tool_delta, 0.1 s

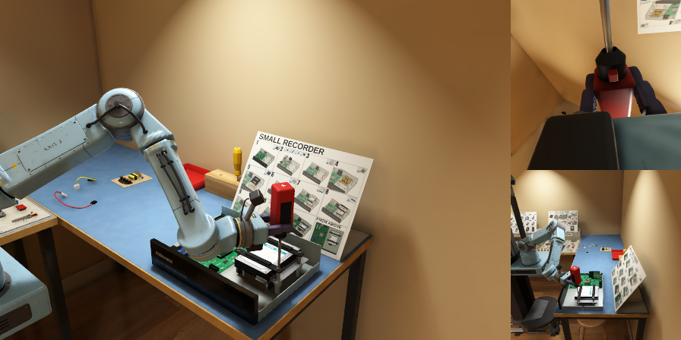R 76 454 807, 94 5 34, -34 -1 94, 41. Base. Camera 656, 1 37 93, 100 -2 0

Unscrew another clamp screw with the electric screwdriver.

R508502501500501499491
